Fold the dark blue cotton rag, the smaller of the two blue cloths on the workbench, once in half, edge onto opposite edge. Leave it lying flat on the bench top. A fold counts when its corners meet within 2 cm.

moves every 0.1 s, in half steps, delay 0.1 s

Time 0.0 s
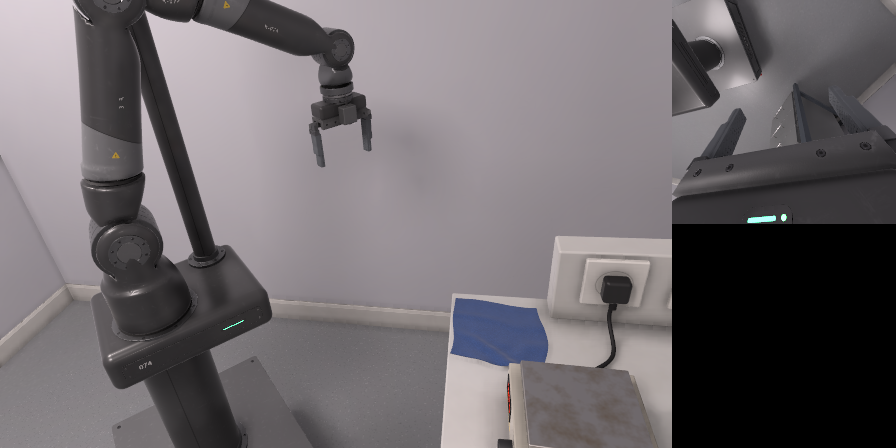C530 R493603494500600500586500551110e411505450

hold
R507502484500494500500
R516504461500486500500
R527506431500480500500
R536508412500476500500
R543510400500476500500
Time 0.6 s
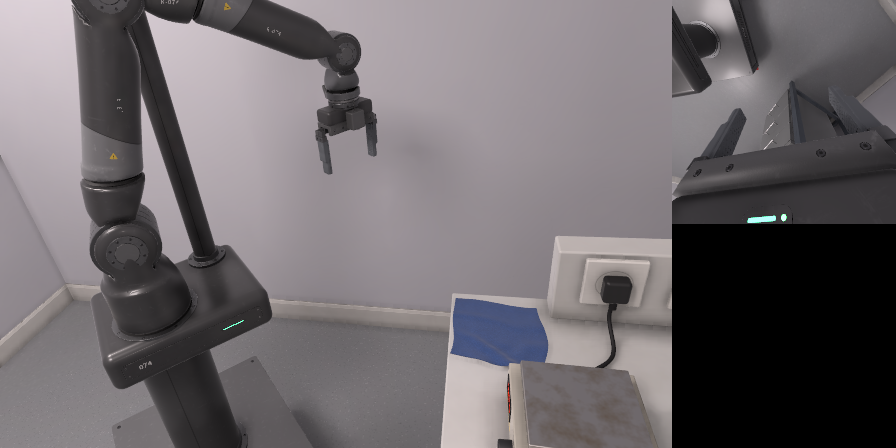C530 R497604484500600500580500560110e412505448

R543510396500476500500
R543510396500476500500
R543510396500478500500
R543510398500478498500
R543510398498476498500
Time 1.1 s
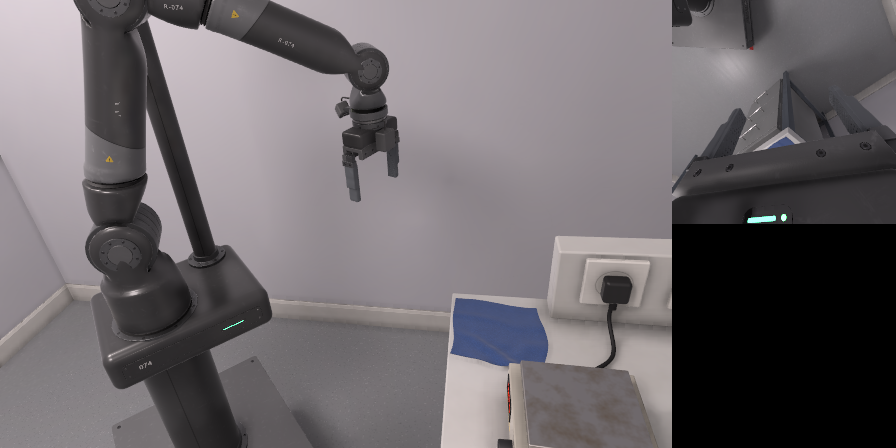C530 R508607457500600500566500575110e417506443

R541510398498476500500
R543510396500478500500
R543510396500478500500
R543510396500476500500e543518480
R543510398498476498500
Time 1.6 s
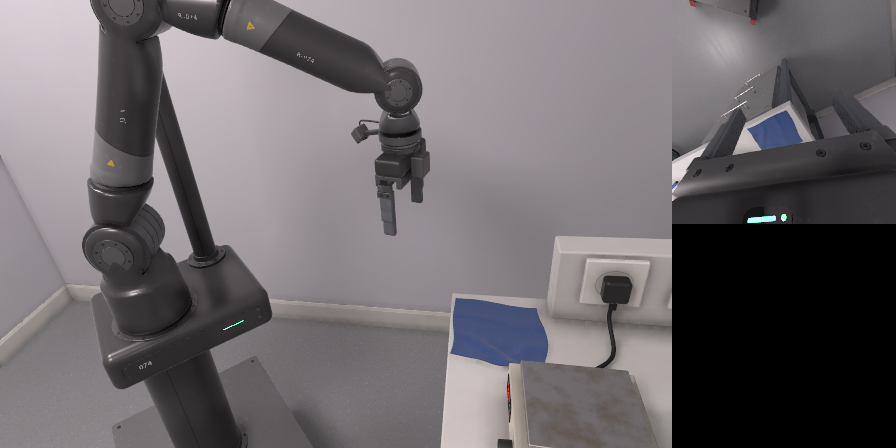C530 R519609430500600500549500587110e427509437

R541510398498478498500
R539508404500478500500
R534508418500476500500
R523506445500482500500
R509502476
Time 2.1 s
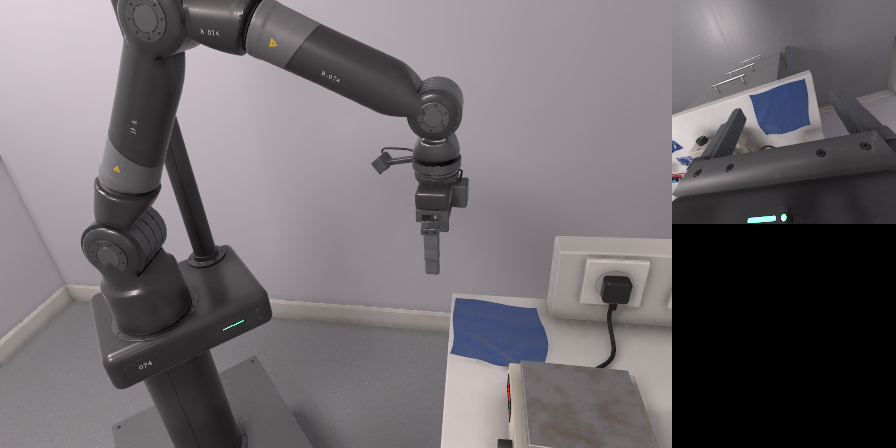C530 R529612406500600500529500596110e438514430

R502500496
hold
R500498500498500500460
R511506485500500498460
R530520459500502498460
R543534436502506500500
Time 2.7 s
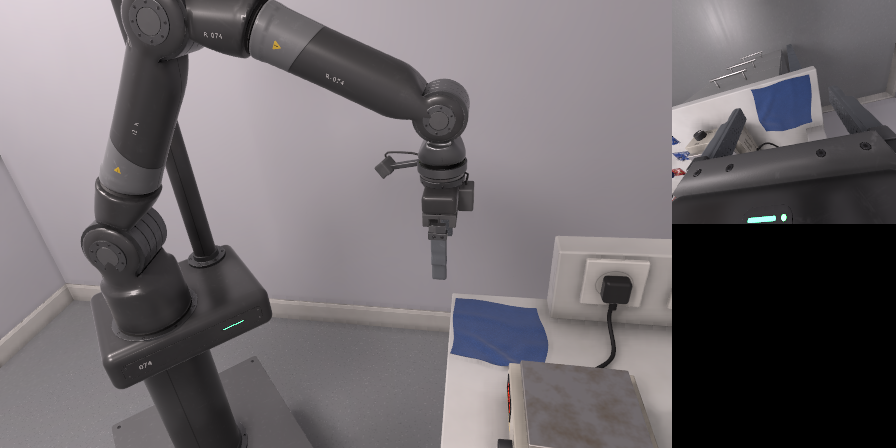C530 R530612403500600500527500596110e440516428

R550544428502506500500
R550556428502504498460
R545570436502504498460
R532570454500504498460
R519564473500506498460
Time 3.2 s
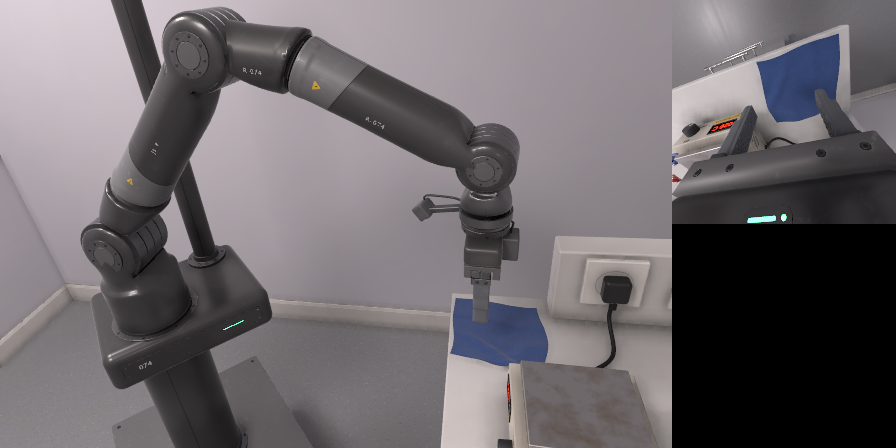C530 R542625386500600502531498595073e455528418

R508542490500504498460
hold
R500500500500500500500
hold
hold
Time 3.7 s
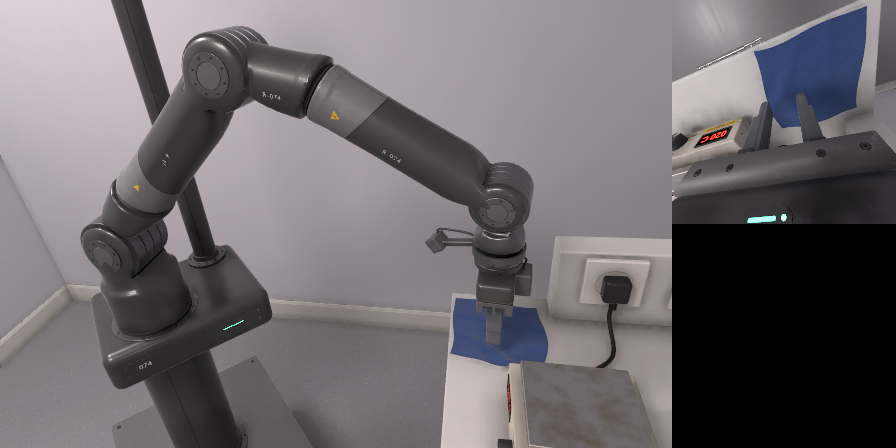C530 R545635382501600502534497594028e460533416

R499506486
R498516466
R498532462
R499546476
R499546488
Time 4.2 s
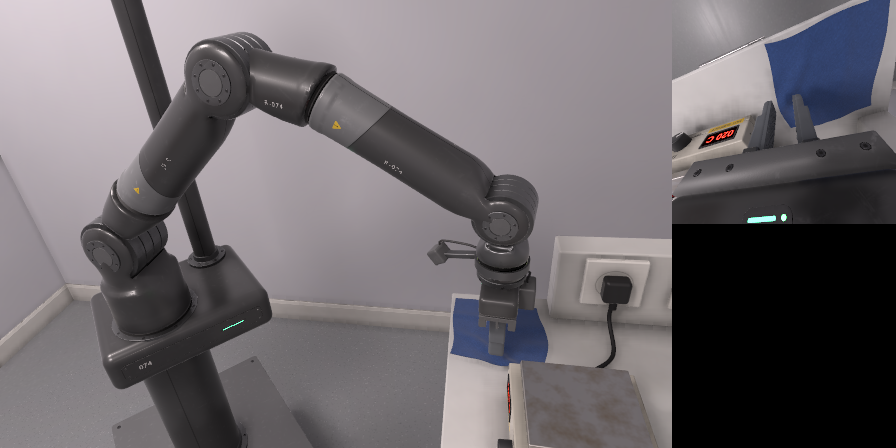C530 R544638377501600502534497594024e461535413

R498534494
R500516500
hold
R500508500
hold
R500508502500500500488
R500506502
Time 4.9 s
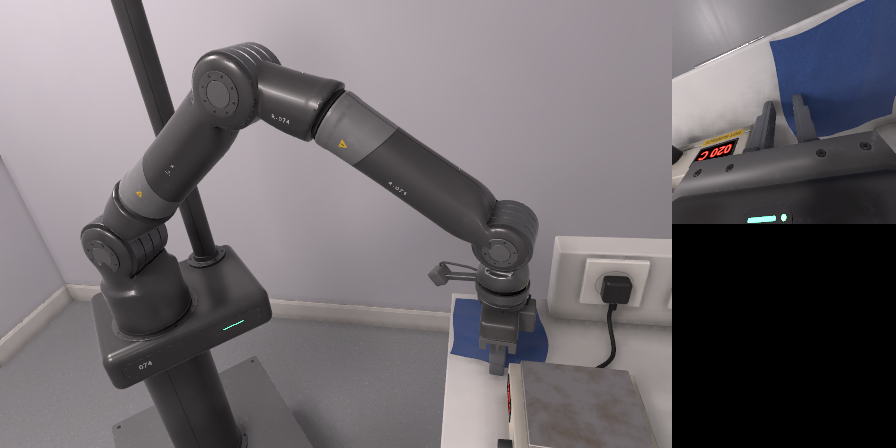C530 R544645376501600503534497594024e463538411

R500504500
R500502500
hold
hold
R500502502500500500497
hold
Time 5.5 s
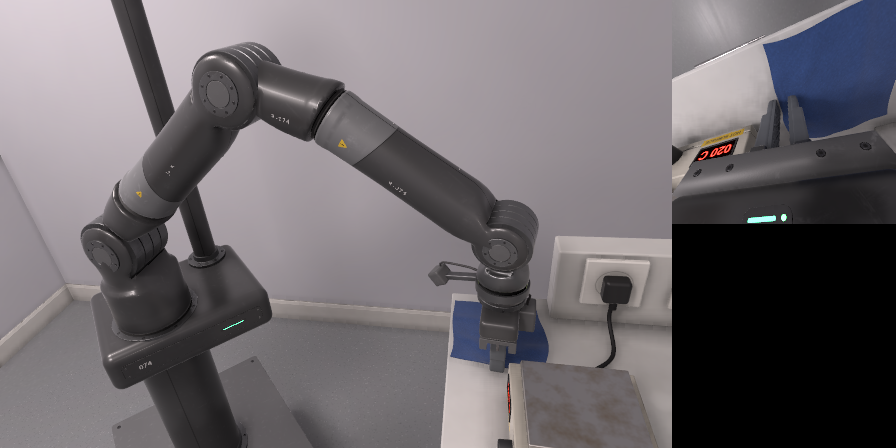C530 R544644376501600503534497594011e463538411

hold
R500502502492500504500
R500500502480500507500
R500500502471500511500
R500498502469500512500
R500498502469500512503e523510563
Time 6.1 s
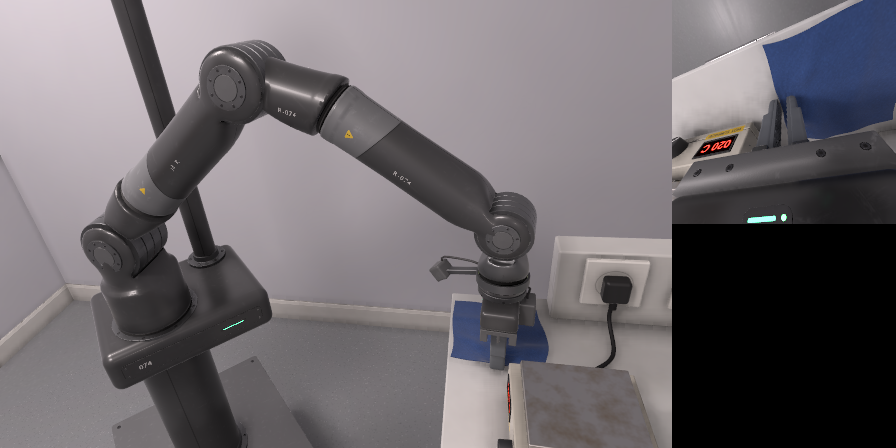C530 R544644376497600491534509594010e465538417

R500500502469500510500
R500500500478500507500
hold
R498504500496500502497
hold
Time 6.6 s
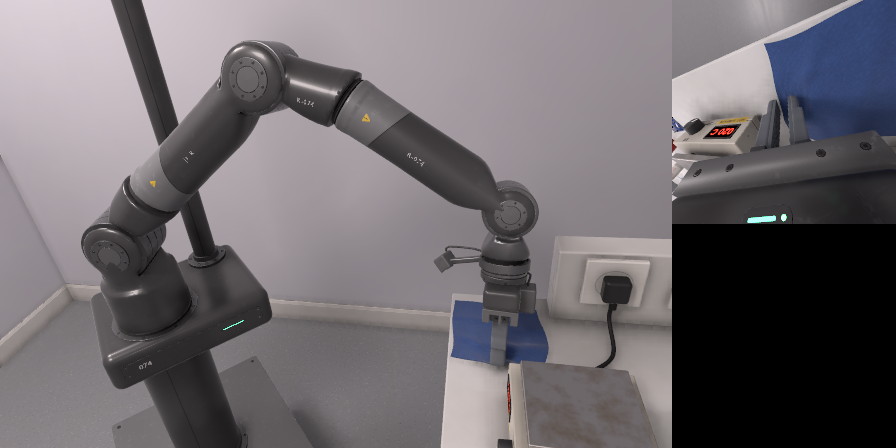C530 R544643376490595472532530590013e468540428

hold
R500504500500500500509
R500504500500500500490
R500502500500500500503
hold
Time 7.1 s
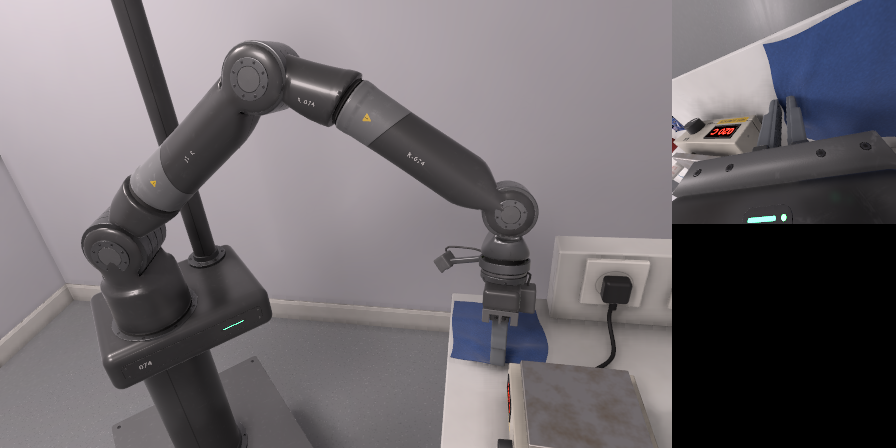C530 R544643376490595471532531589009e469540428

hold
hold
hold
R500504502498500500488
R500504502498500502500
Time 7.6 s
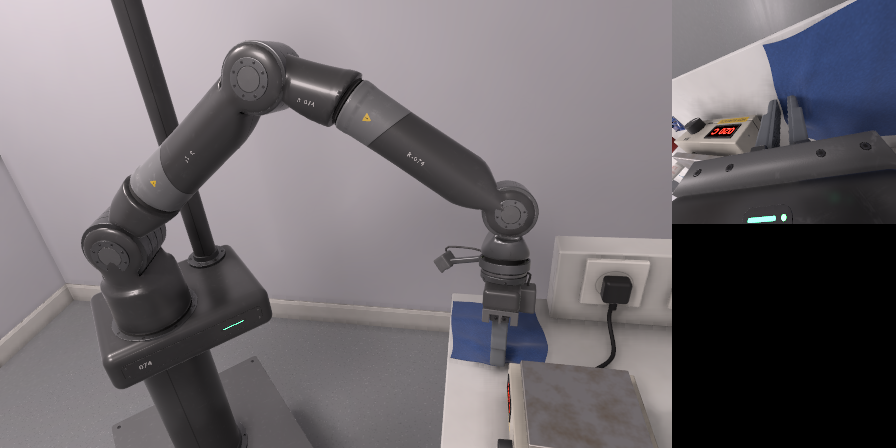C530 R544643376490595471532531589012e469540428

R500504502498500502500
R500504502498500502500
R500506502496500502500
R498502500
R500490502
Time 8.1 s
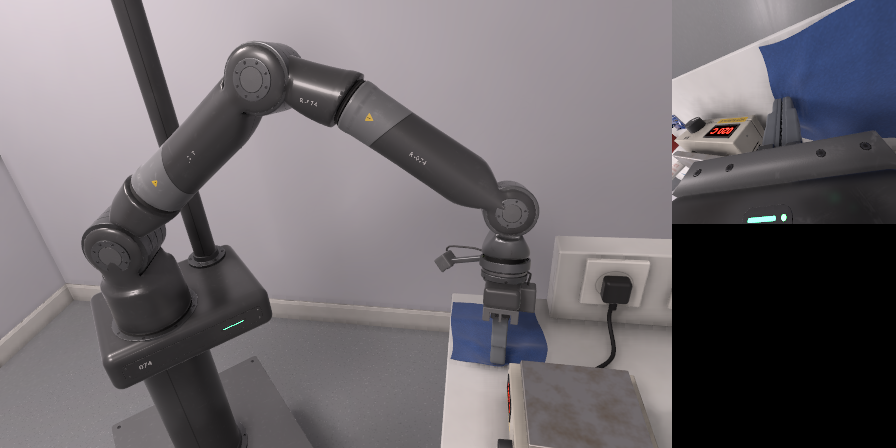C530 R544644376489594468532534589000e469541430

R502476506
R507462520500498500500
R510458537500496500500
R515458553500496500500
R519464561500496500500
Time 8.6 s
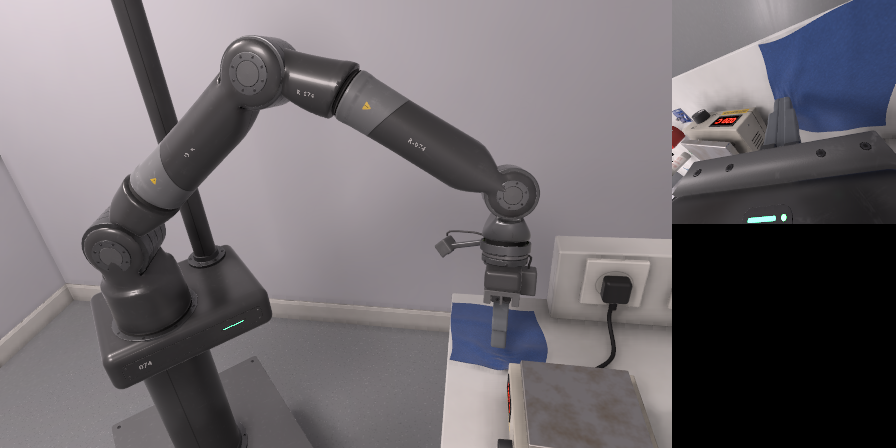C530 R546637380489594468531534589000e467538432

R521476567500494500500
R521486567500494500500
R512494543
R505498516
hold
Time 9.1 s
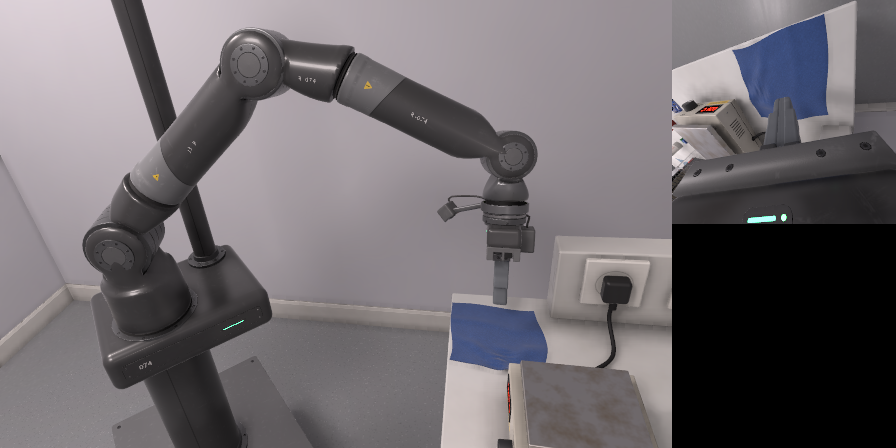C530 R550632395490594467527534590000e466537438

hold
R490506469512500495524
R479512435526500491500
R471516406535502490500
R472522411535502490500
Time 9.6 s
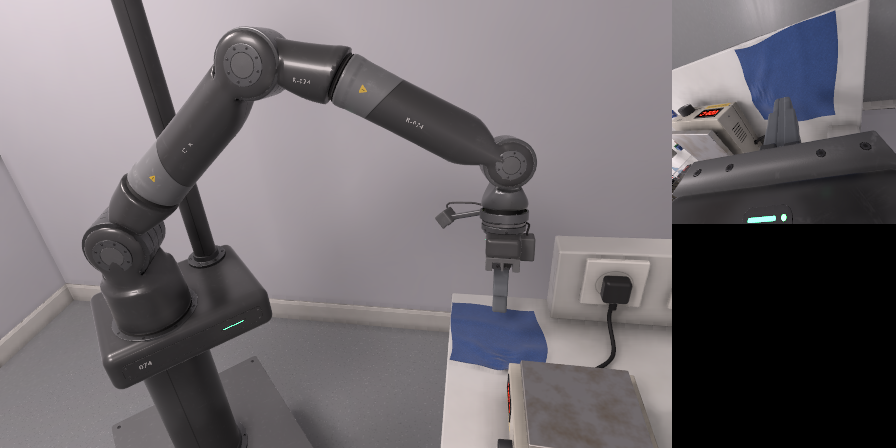C530 R548633389493597475528526593000e465535432

R478526425535502490500
R484528451533502490500
R493520476520502493500
hold
hold
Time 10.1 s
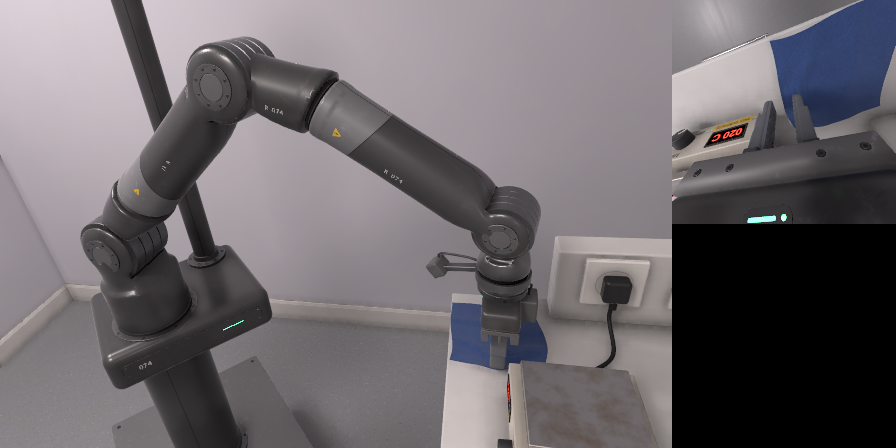C530 R543639373501600503531497595024e461536411

R498498500500500500500
R498502500
R500512502500498500500
R500524504
R500528502500498500500
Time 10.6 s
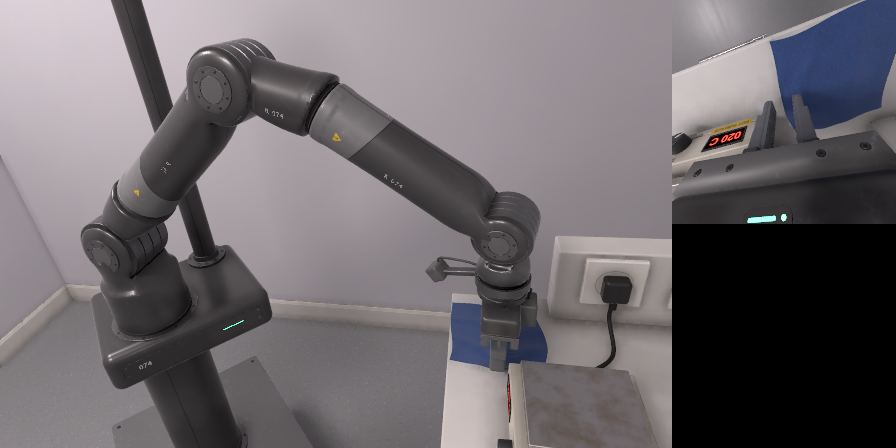C530 R543641374501600503530497595024e461536411

R500524500
R500514500
hold
hold
R500504500500500500489
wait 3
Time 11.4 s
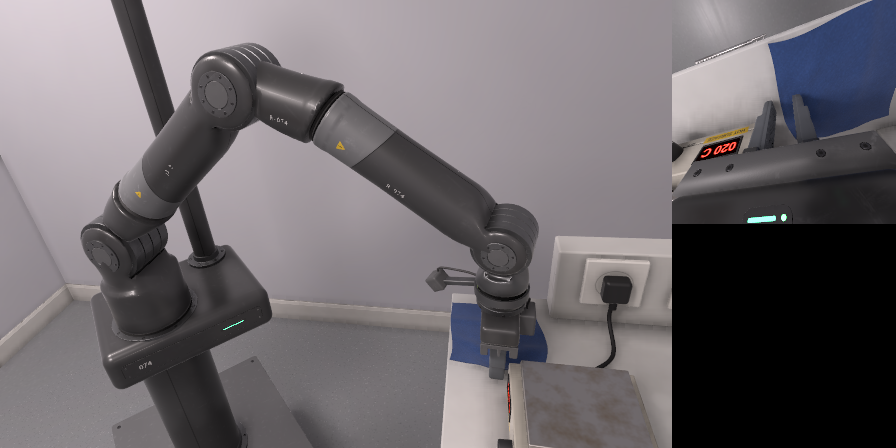C530 R543645374501600503529497596024e463538410

hold
hold
R498502498492500504497
R498500498480500507500
R500500502472500509500
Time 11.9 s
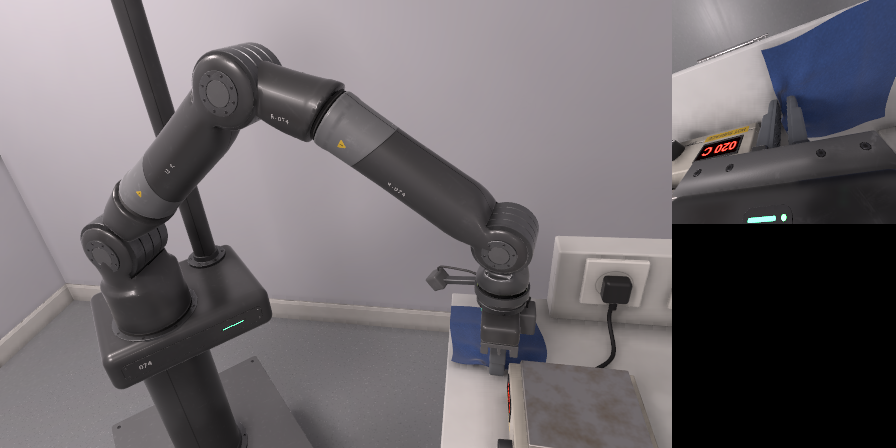C530 R543644374500600500529500596010e463538411

R500498502467500510500
R500498502467500510500
R500498502469500510500
R498500500476500507503
hold
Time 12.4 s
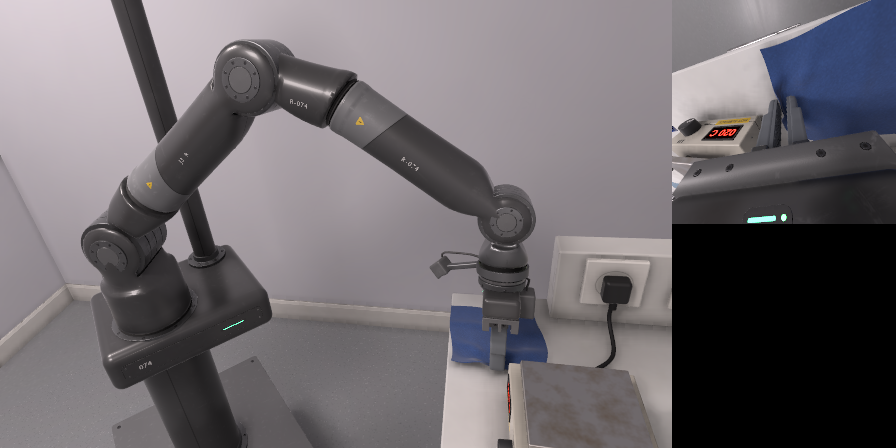C530 R544643374492596474528527592010e467538424

hold
hold
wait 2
R500502502498502502494
R500502502498502502494
R500504500496500502494
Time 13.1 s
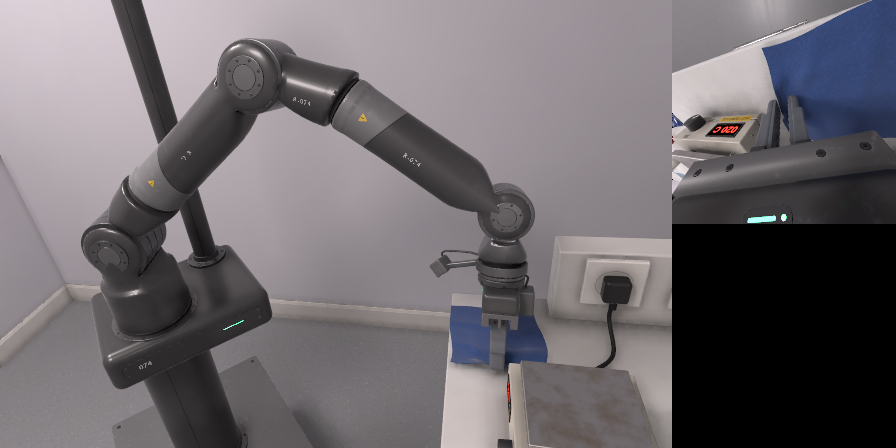C530 R543643374491595470528531591013e468539427

hold
R498506500
R498504500498500500500
R500494502e501500514
R502480508498500502500e497494516
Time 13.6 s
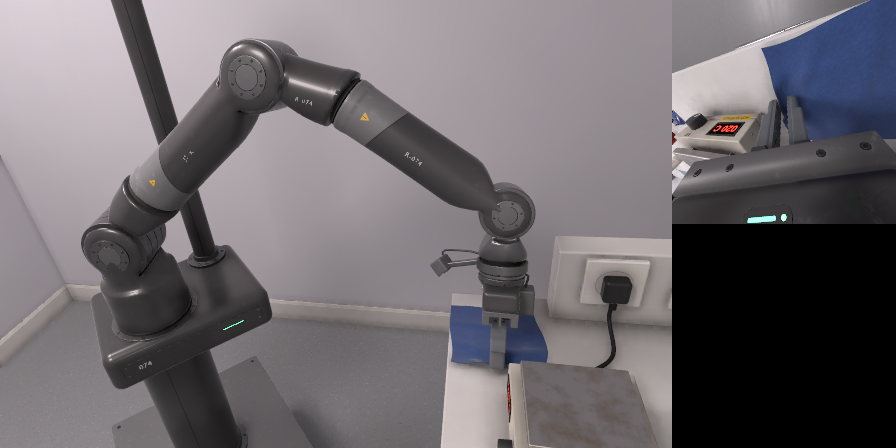C530 R543643374491594468528533590007e468539428

R505464522498498502495
R508456534
R513456551500496500500
R515464559500494500500
R517476567500494500500
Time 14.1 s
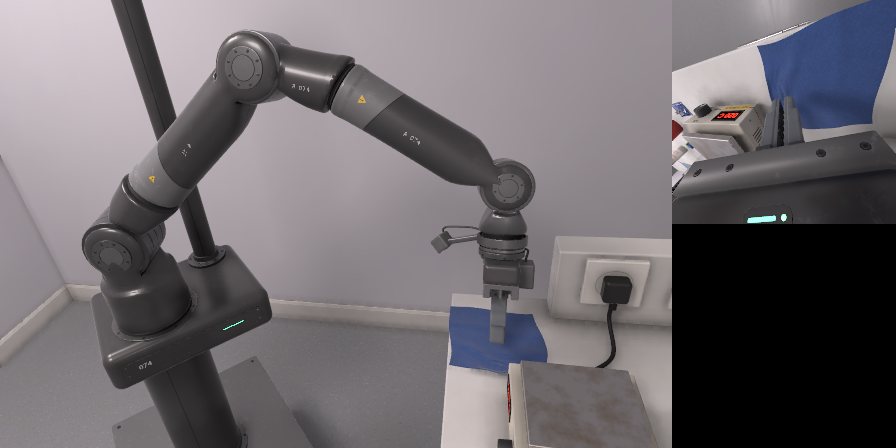C530 R545635381490594467526534590002e466536433

R517488565500494500500
R510496543
hold
R500500500
hold
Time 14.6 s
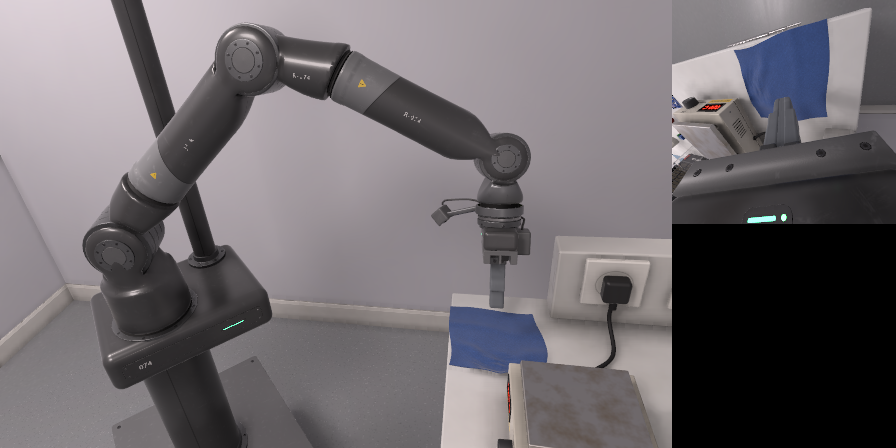C530 R548632393492594467523534591000e465535438

R498500494502500498524
R492506470514502497500
R483510439526504493500
R476516413532504492500
R475520409535504490500
R480528425535504490500
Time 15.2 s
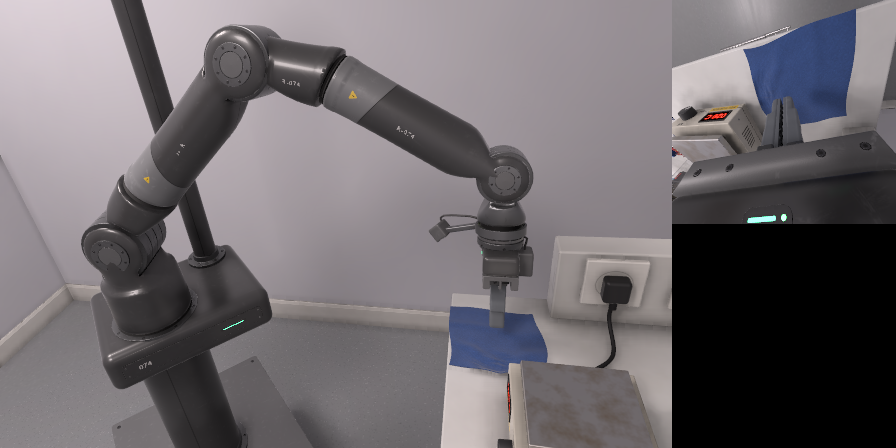C530 R545634382495598481525519595006e463534427

R486528451533504490500
R493518478522504493500
hold
hold
R500500500
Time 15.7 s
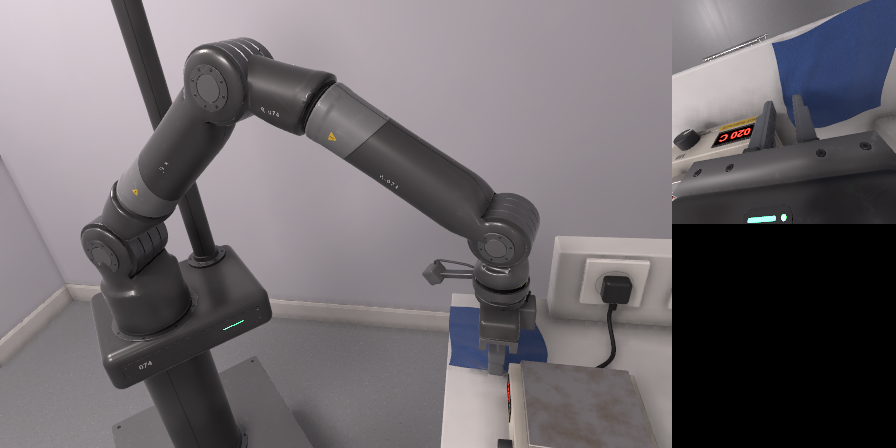C530 R542639371501600504529496596024e461536410

R500502500
R500514502
R502524506500502500500
R502528506
R500522502
R500514500
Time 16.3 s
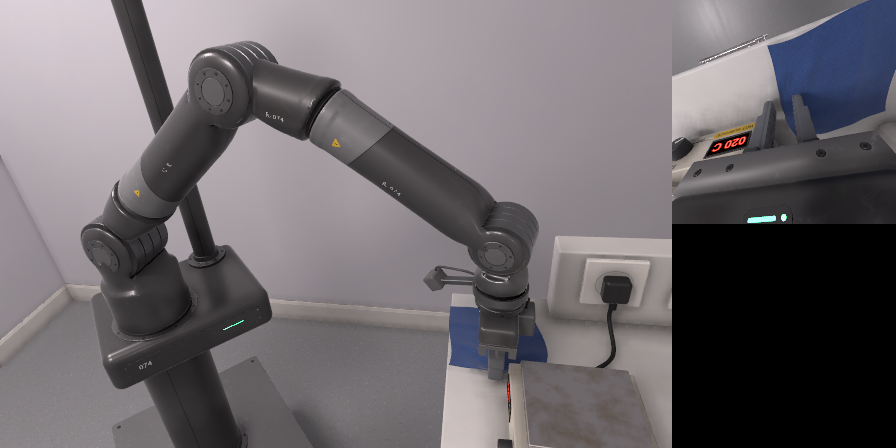C530 R542643372501600504530496595024e462537410

hold
hold
R500504500500500500489
hold
hold
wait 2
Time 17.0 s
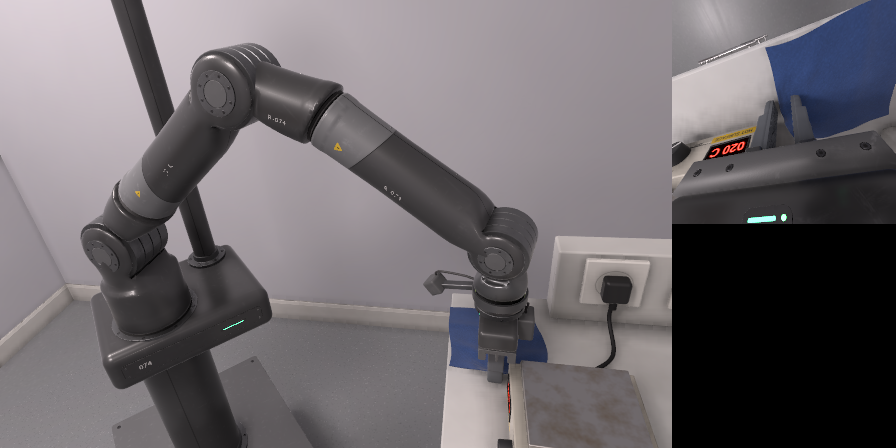C530 R542645372501600504530496595015e463538410

hold
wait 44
R500504500492500504500
R500502500480500507500
R500502500470500508500
R500500500467500510500
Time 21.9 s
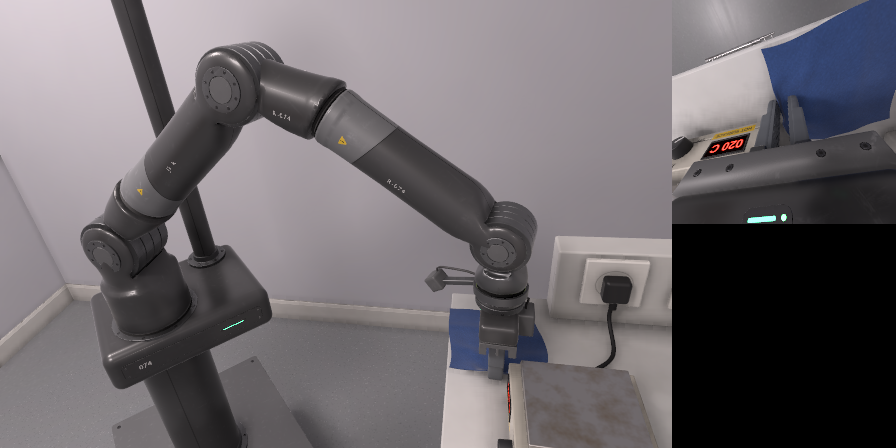C530 R542644372499600495530505595013e463538413

R500500502467500510500
R500502502469500510500
R498502500476500507500
hold
R498506500496500502500
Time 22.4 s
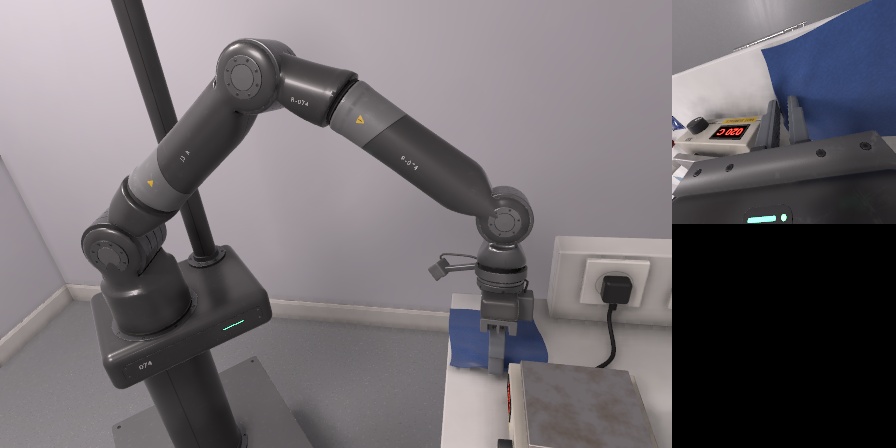C530 R542643372492595471529530591013e467539426

hold
hold
R498506500498502502496
hold
hold
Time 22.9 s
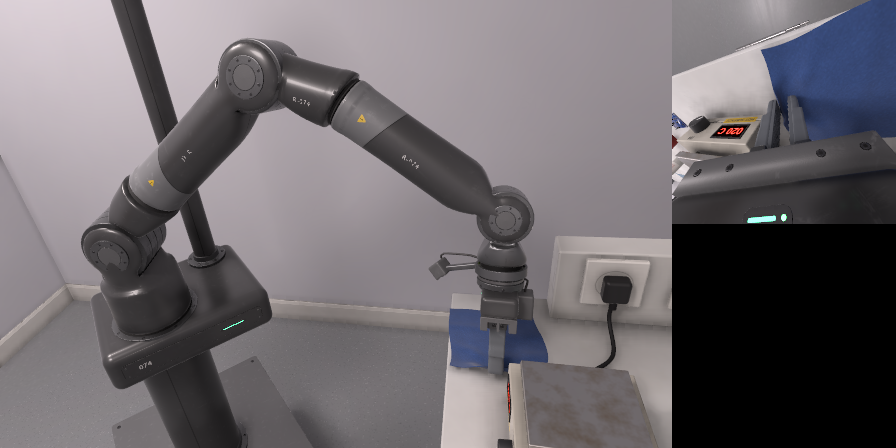C530 R542643372491595470529531590013e468539427

R498508500502500500500
R500506498510500497500
R498506498518500495500
R498508498524500493500
R498508500526500491500
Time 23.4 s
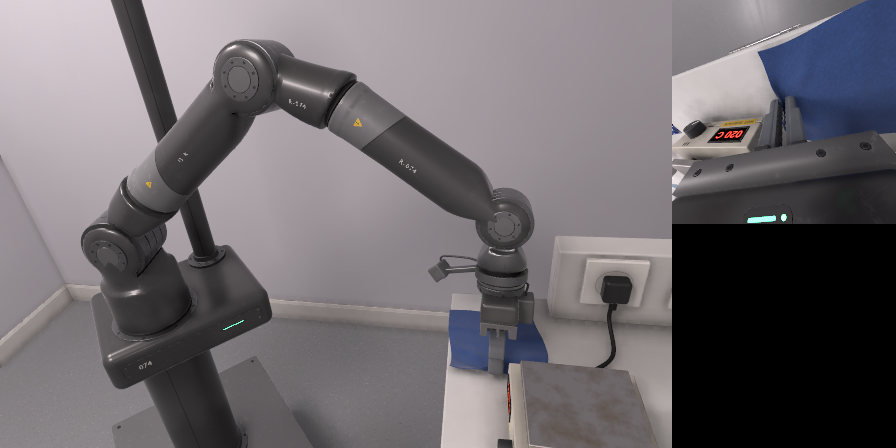C530 R542644372493597478530523593007e467538424

R500506500526500491500
R500506500522498493500
R500504500514498495500
R498504500506500498500
R498502500
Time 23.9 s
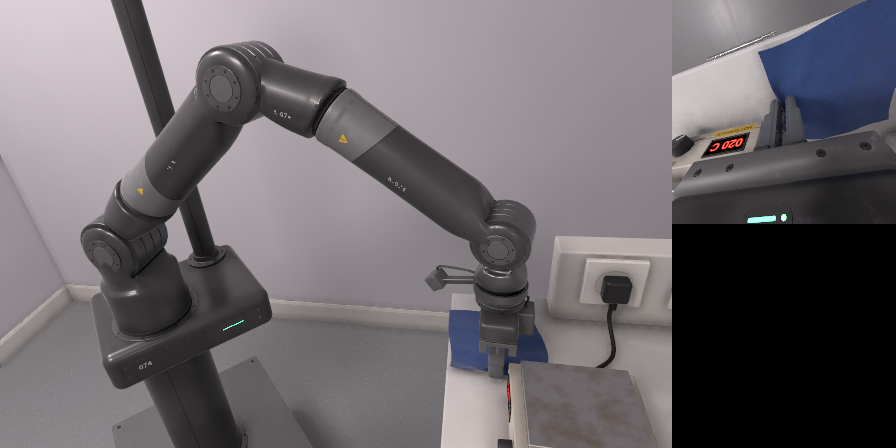C530 R542644372499600496530504595007e464537414

hold
R500502500500500500495
hold
R498502500498500502500
hold
R500502502498500502500
R500502500496500502500
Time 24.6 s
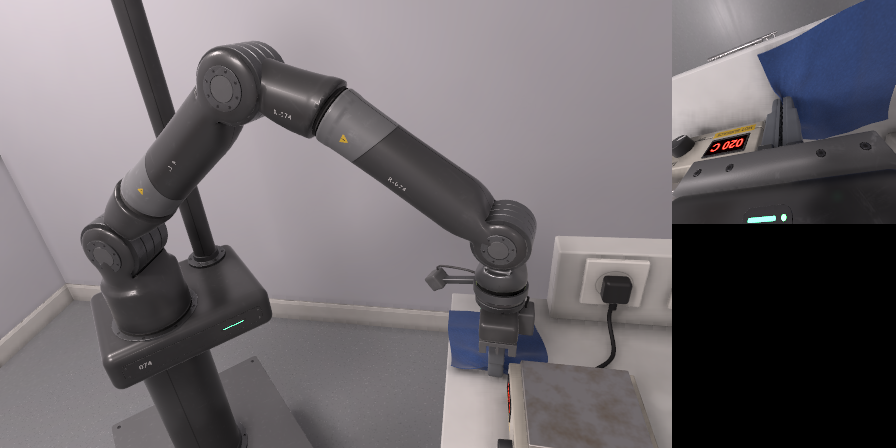C530 R542644372499600496530505595002e464537414

hold
hold
hold
R500488504486500503500e506496534
R501472510474498509500
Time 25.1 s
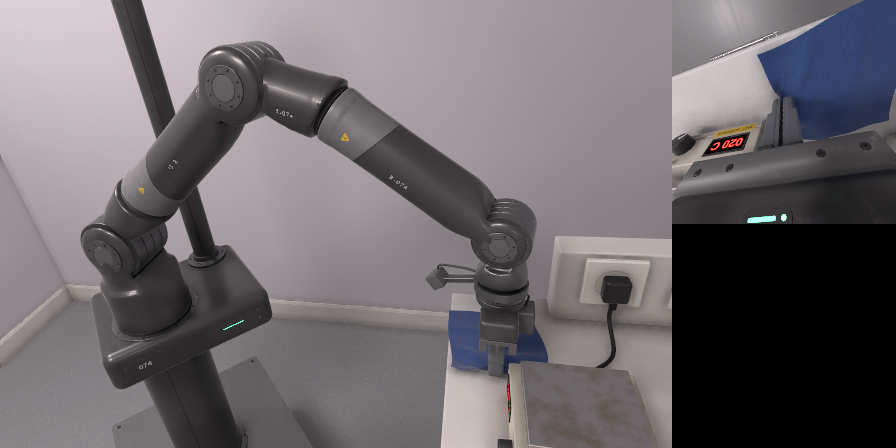C530 R542644372498600493530507595002e464538415

R505458526465496510500
R506454534467496510500
R511456551476494507500
R515464559486492503500
R517476567492490502500
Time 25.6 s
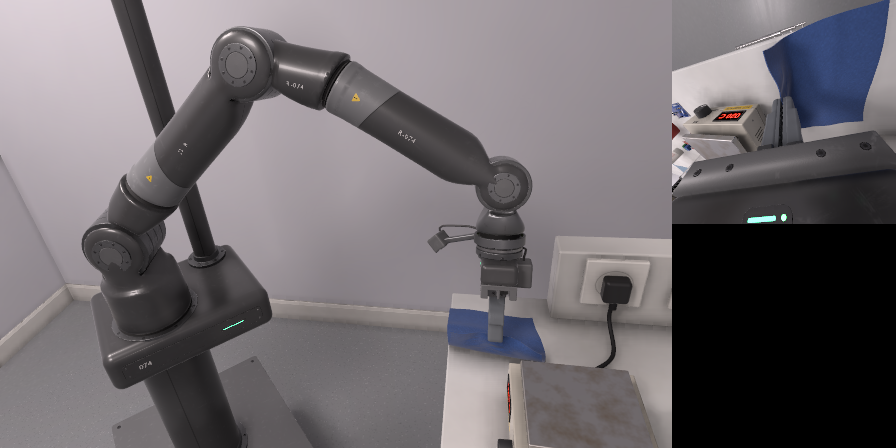C530 R544634380492595469525532591002e465535431

R515488565498490502500
R508496542
R503498516500498500500
hold
hold
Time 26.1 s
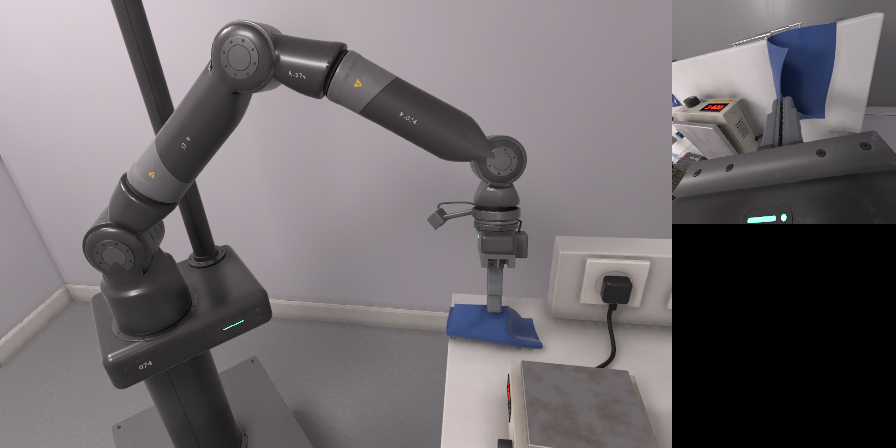C530 R547632391493594466520534592002e464534438

hold
hold
R507510524502506500500
R514520547504510498500
R515532555506508498500
R512536545508504498500
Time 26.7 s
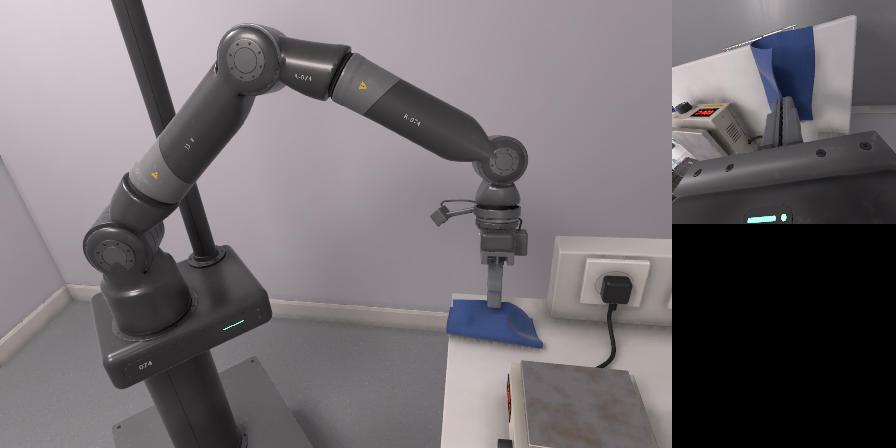C530 R549634397492595468524533591002e465535440

R508538534510500499500
R507530522510500497500
R501520510
hold
hold
